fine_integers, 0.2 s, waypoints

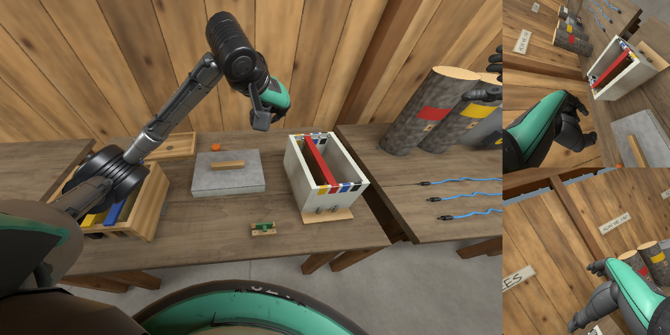R 446 -319 483, 65 74 -20, 75 -57 34, 96, tips 15 -12 123, 21 106 124, 4 106 125, -13 107 122, -28 104 102. L 465 47 342, 38 28 -88, -52 85 5, 21, tips 15 -22 124, 15 -72 126, 7 -43 74, -10 -41 66, -21 -39 59. Base. Head 10 47. Camera 86 14 587, 65 12 -75, 17 -99 0
44611,-31941,48336,-18259,-12546,-17604,9600,1494,-1202,12307,2111,10564,12424,395,10633,12533,-1255,10668,12163,-2812,10436,10223,46483,4678,34162,-7117,25723,2453,2105,1473,-2162,12443,1525,-7202,12553,658,-4333,7389,-999,-4071,6633,-2105,-3932,5941,0,0,0,1728,8254

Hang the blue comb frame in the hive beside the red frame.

44596,-31928,48351,-18269,-12546,-17604,9600,1492,-1200,12307,2112,10562,12425,393,10631,12533,-1256,10666,12164,-2813,10435,10224,44175,11140,35521,-7587,26118,2519,2092,1486,-2210,12441,1521,-7208,12551,651,-4377,7330,-1004,-4072,6589,-2142,-3932,5871,10,-8,0,1723,8251
